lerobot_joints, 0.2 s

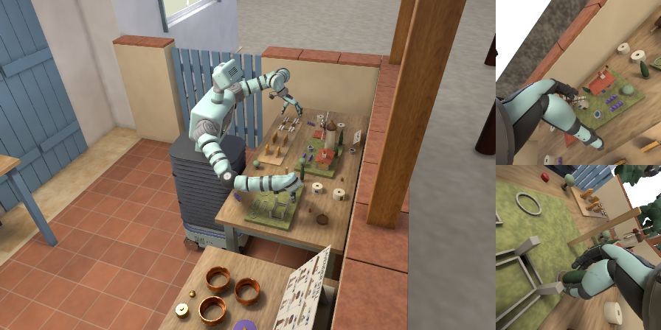R joints 58 57 -24 65 138 -112 -57, 585 -329 54, 17 5 -98, -21 98 2, 30, tips 13 18 104, 20 60 105, 6 60 105. L joints 109 54 -55 117 121 -128 129, 486 70 291, 0 0 -100, -100 0 0, 81, tips 13 10 103, 18 -89 104, 3 -90 105. Torso joints 161. Base. Camera 797 -1606 1231, -26 75 -60, 95 30 -4
{"right_j1.pos": 58.4, "right_j2.pos": 56.9, "right_j3.pos": -23.9, "right_j4.pos": 65.0, "right_j5.pos": 137.7, "right_j6.pos": -112.4, "right_j7.pos": -56.7, "right_grip.pos": 37, "right_thumb_x.pos": 12.9, "right_thumb_y.pos": 17.9, "right_thumb_z.pos": 104.4, "right_index_x.pos": 20.5, "right_index_y.pos": 60.1, "right_index_z.pos": 105.4, "right_middle_x.pos": 5.7, "right_middle_y.pos": 60.2, "right_middle_z.pos": 105.0, "left_j1.pos": 108.7, "left_j2.pos": 54.0, "left_j3.pos": -55.2, "left_j4.pos": 116.5, "left_j5.pos": 121.3, "left_j6.pos": -128.5, "left_j7.pos": 128.5, "left_grip.pos": 100, "left_thumb_x.pos": 12.8, "left_thumb_y.pos": 10.3, "left_thumb_z.pos": 103.3, "left_index_x.pos": 17.8, "left_index_y.pos": -89.1, "left_index_z.pos": 104.2, "left_middle_x.pos": 3.4, "left_middle_y.pos": -89.6, "left_middle_z.pos": 105.2, "t1.pos": 160.8, "forward.pos": 0.0, "left.pos": 0.0, "turn_left.pos": 0.0}

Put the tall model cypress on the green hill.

{"right_j1.pos": 58.8, "right_j2.pos": 57.6, "right_j3.pos": -24.0, "right_j4.pos": 65.9, "right_j5.pos": 138.6, "right_j6.pos": -112.8, "right_j7.pos": -55.6, "right_grip.pos": 44, "right_thumb_x.pos": 12.9, "right_thumb_y.pos": 14.9, "right_thumb_z.pos": 104.4, "right_index_x.pos": 20.5, "right_index_y.pos": 63.9, "right_index_z.pos": 105.4, "right_middle_x.pos": 5.7, "right_middle_y.pos": 63.9, "right_middle_z.pos": 105.0, "left_j1.pos": 108.7, "left_j2.pos": 54.0, "left_j3.pos": -55.2, "left_j4.pos": 116.5, "left_j5.pos": 121.3, "left_j6.pos": -128.5, "left_j7.pos": 128.6, "left_grip.pos": 100, "left_thumb_x.pos": 12.8, "left_thumb_y.pos": 10.3, "left_thumb_z.pos": 103.3, "left_index_x.pos": 17.8, "left_index_y.pos": -89.1, "left_index_z.pos": 104.2, "left_middle_x.pos": 3.4, "left_middle_y.pos": -89.6, "left_middle_z.pos": 105.2, "t1.pos": 160.8, "forward.pos": 0.0, "left.pos": 0.0, "turn_left.pos": 0.0}
